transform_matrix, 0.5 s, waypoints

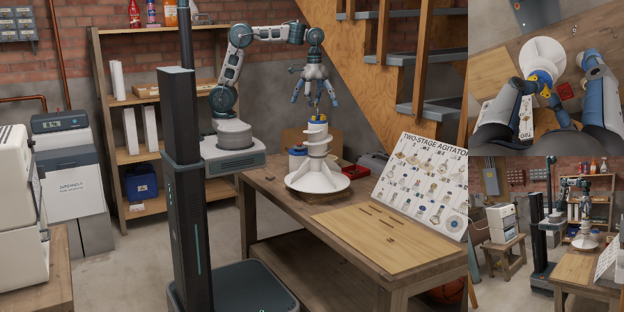R 406 -35 391, 0 0 -100, 89 46 0, 16, tips 0 -18 157, 98 0 156, 0 17 158, -98 0 156. Base. Camera -532 -1426 712, 36 88 -31, 92 -39 -5
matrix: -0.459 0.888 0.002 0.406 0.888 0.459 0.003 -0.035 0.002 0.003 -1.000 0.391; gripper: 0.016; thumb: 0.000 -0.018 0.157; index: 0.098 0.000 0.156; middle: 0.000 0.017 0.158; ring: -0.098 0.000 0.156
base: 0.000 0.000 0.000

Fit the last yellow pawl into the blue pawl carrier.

matrix: -0.456 0.890 0.000 0.408 0.890 0.456 0.003 -0.035 0.002 0.001 -1.000 0.388; gripper: 0.001; thumb: 0.000 -0.011 0.153; middle: 0.000 0.004 0.151
